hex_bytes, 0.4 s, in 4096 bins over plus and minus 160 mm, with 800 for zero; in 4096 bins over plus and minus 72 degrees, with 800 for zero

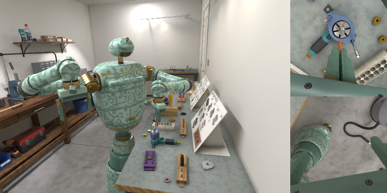R -319 288 708, 0 100 0, -78 0 -63, 110. L 65 458 974, -1 100 -1, -35 1 94, 2. Base. Camera 613, -1 29 96, 100 4 0

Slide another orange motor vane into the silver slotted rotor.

8008008008008008000008307F38F27FF7FE837FFE800800800
